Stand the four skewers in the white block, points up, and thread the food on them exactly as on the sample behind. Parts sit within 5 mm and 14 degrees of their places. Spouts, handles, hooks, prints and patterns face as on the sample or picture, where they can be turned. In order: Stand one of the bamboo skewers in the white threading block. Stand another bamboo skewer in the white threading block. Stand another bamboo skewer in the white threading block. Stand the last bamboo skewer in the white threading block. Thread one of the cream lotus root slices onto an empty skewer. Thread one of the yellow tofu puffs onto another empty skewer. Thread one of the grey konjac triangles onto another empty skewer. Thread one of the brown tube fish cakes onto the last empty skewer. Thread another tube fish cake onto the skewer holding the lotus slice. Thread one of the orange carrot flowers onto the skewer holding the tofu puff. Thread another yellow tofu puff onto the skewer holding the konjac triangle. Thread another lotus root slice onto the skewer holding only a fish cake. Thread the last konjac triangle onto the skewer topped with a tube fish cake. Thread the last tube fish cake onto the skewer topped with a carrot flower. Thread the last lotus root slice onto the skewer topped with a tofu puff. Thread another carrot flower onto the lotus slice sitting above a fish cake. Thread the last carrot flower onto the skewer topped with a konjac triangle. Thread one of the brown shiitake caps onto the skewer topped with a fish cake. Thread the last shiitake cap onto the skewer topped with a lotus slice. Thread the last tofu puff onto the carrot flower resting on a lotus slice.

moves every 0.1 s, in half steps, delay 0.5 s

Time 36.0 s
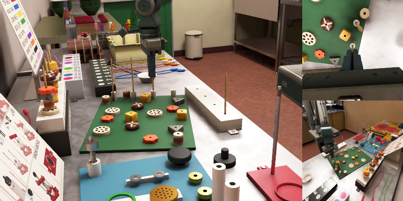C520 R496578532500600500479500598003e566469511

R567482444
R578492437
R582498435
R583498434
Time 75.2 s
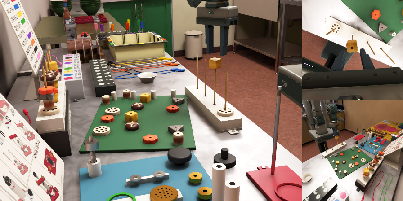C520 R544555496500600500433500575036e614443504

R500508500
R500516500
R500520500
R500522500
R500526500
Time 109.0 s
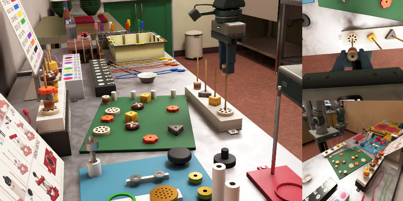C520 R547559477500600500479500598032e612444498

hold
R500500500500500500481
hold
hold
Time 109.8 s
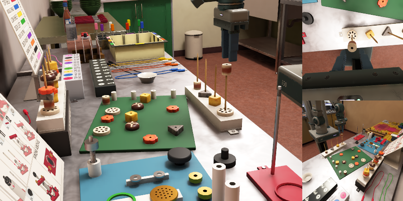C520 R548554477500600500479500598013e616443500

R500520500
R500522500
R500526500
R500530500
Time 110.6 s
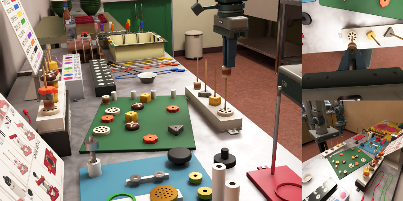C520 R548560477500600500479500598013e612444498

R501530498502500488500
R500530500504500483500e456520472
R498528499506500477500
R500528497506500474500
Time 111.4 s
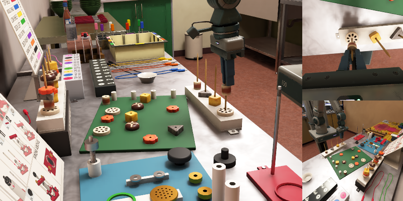C520 R548573477512599503479500598013e598450490

R500518500504500485500
R500512500502500491500
R500510500501500493500
R500510500
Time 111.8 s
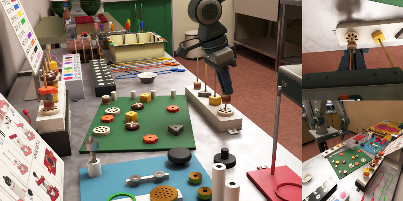C520 R548579476533594507479500598013e585457485

R500510500501500496500
R500508500
hold
R500506500
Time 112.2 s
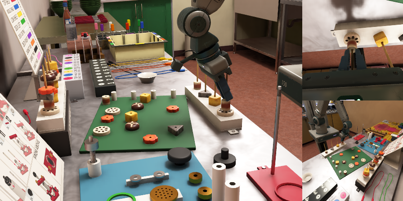C520 R548582476541591509479500598013e580462483

hold
hold
R497492500
R490482500500500500535
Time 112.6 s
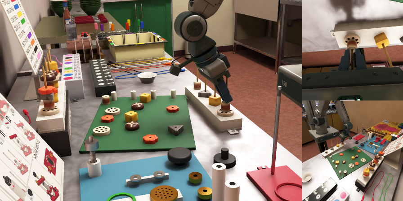C520 R548583476543590509479500598013e578463483

R470482496
R448492494500502503500
R431506511498506512500
R426512533496512520500
R434516549496518527500
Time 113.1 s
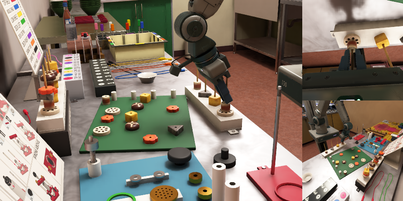C520 R547582476543590509479500598025e579463483

R441518553496520530500
R447518555497520532500
R447520558499520533500
R446520559500518531500
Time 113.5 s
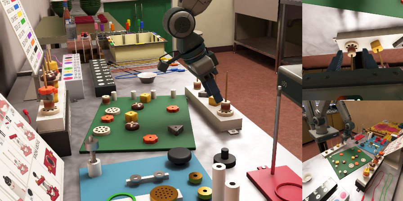C520 R536582477538592507482500598048e574465485

R445520561500516528500
R454516550500510518500
R468512536501506508500
R483506517
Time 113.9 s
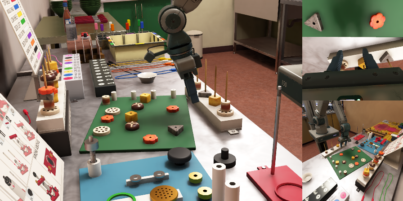C520 R523585489518598501497500600048e574464490

hold
hold
hold
R501510498500502500497
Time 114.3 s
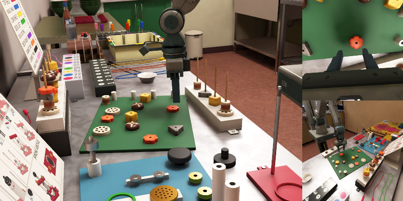C520 R512589501501600500507500600048e571466495

R501520498500506500496
R500532500
R500536500500502500497
R500532500
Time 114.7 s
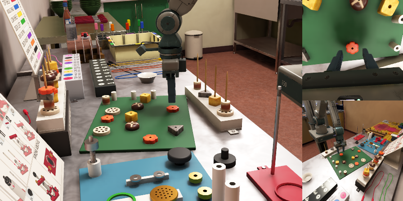C520 R511590502500600500508500600048e570466495

R500522500
R500512500
hold
hold
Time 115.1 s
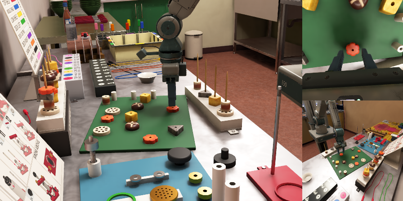C520 R511595502500600500510500599041e567469495

R500498500500502500497
hold
R500500500500500500497
hold
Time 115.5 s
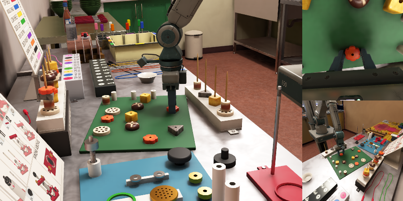C520 R511599502500600500511500599041e565471495

hold
hold
hold
R500500500500500500497
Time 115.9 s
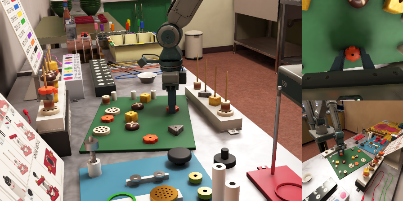C520 R511599502500600500512500599035e565471495

R500500500500500500496
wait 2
R500484500
R501464498
R510436498500496500500
R519418495500490500500
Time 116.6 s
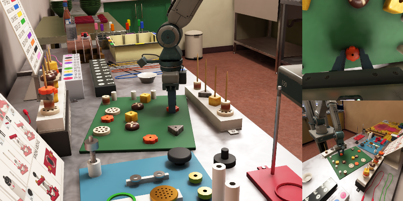C520 R511599502500600500511500599032e565471495

R535410490500482500500
R548410485500476500500
R558412483500474500500
R562414481500472500500
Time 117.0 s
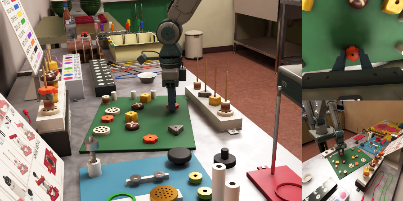C520 R511594502500600500511500599032e570467495

R562422481500476500500
R562434481500480497500
R552456484500488497500
R539478488
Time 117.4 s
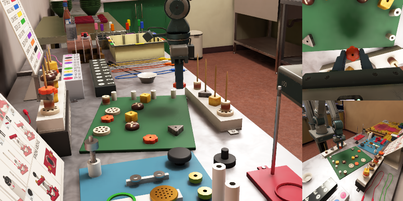C520 R520574499500600500496500600032e587454497

R519494492
hold
R500500500
hold
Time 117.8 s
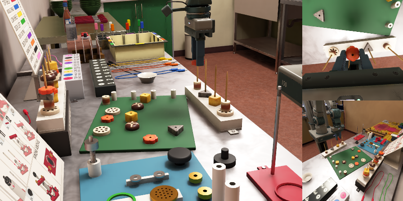C520 R533558495500600500480500598032e605446500

R502500501
R514506501
R527510502
R529516503
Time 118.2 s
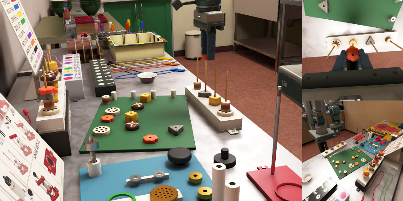C520 R537557494500600500479500598032e607445500

R522522502
R510522500
R503520500
R500518500
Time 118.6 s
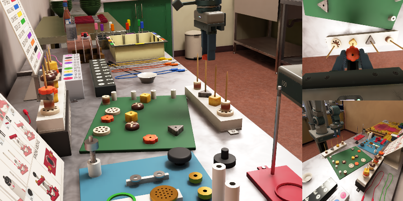C520 R540558494500600500479500598032e609445501

R500518500500500500511
hold
hold
hold
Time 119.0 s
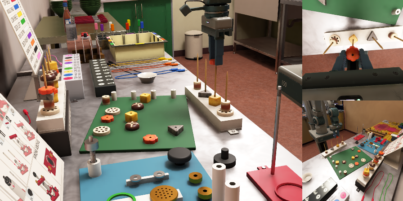C520 R543562494500600500479500598032e608445501

hold
R499488502
R499476502
R502470501
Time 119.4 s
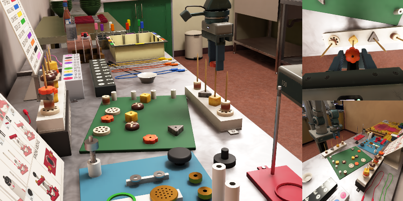C520 R543565494500600500479500598043e606445500

R500472500
R500484500
R500494500
hold
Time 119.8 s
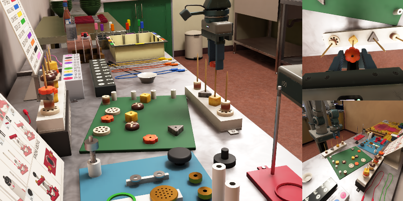C520 R543562495500600500479500598043e608445501

hold
R500500500500500500470
hold
hold
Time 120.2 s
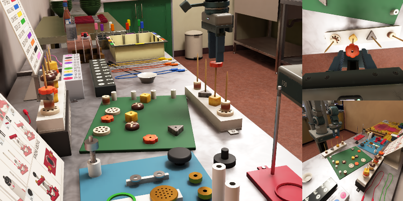C520 R543558495500600500479500598043e611444502

hold
R500504500
R500512500
R499518502
R499522502
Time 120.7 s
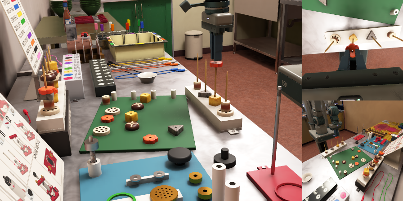C520 R543558494500600500479500598013e611444502

R500526500
R502534501
R502538501
R502540501
R500540503
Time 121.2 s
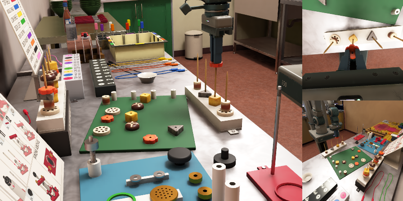C520 R543561495500600500479500598013e609445501

R500540503
R502540501
R502540501
R502540501
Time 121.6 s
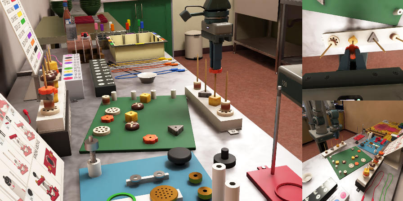C520 R543566495500600500479500598013e604446500

R502540501
R502536501
R502532501
R500524500
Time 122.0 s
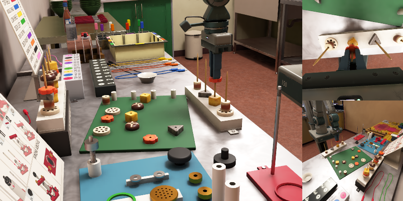C520 R542573495500600500479500598013e599448498

R500516500
hold
R502506501
hold
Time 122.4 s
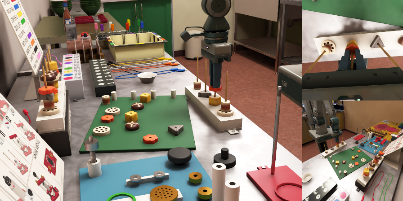C520 R542580495500600500479500598013e594450497

R503502500501500496500
R504496501502500491500e497502487
R507492501504500483500
R509492502506500474500
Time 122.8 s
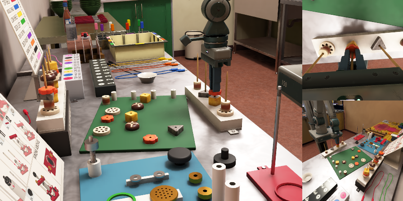C520 R542582495500600500479500598013e593451497

R507496504507500469500
R504500501507500467500
R503502500507500467500
R500506500508500468500
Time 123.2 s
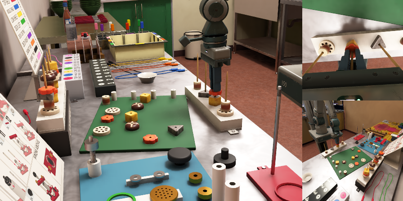C520 R543581495507600501479500598013e592452495

R500506500506500474500
R501508498503500484500
R500514500
R502516501
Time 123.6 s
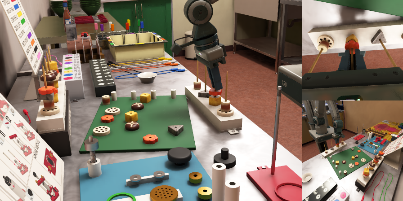C520 R545581495531595506479500598013e583457492

R503518500
R503518500
R503516500
hold
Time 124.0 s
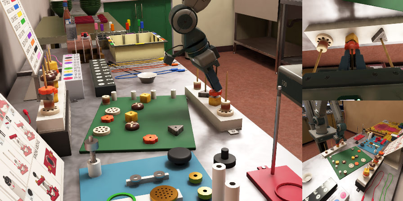C520 R544582495543590509479500598013e577462490

hold
hold
R500496500
R496486499500500500529
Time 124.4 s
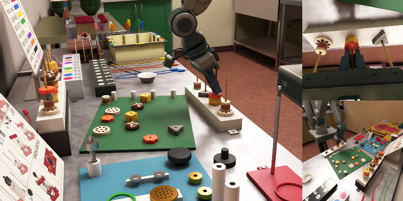C520 R544583495543590509479500598013e576463490

R477484494
R454490490
R428502487498492506500
R412506484497484513500
R409510485495478519500
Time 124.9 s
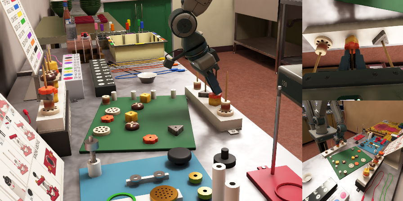C520 R544583495543590509479500598016e576462490

R413514486493474521500
R419514488491472521500
R424512489491472521500
R427512491491474521500
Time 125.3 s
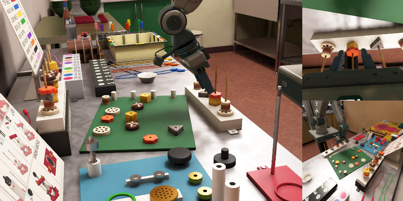C520 R532581493540591510475500597042e571467489

R425514490489474520500
R422512488488472518500
R419514488488474518500
R416514488486476517500
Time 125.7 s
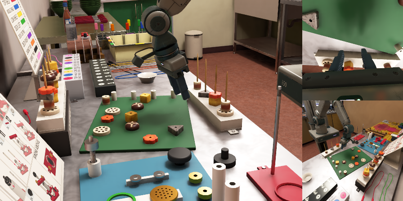C520 R512584490522597511454500589042e566471489

R418514489489480514500
R434510492492488509500
R457508493496494505500
R480504496
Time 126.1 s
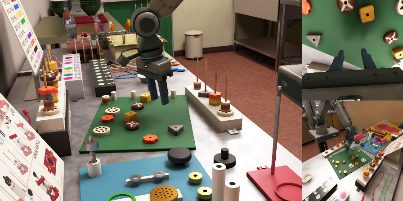C520 R497587488509599507439500579042e561476492

hold
hold
hold
R500516500500500500497
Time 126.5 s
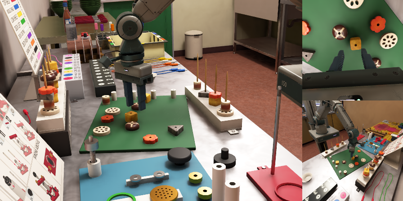C520 R482589486500600500430500571042e555484495

R498530499500498500496
R498536499
R499530502500500500497
R502518501
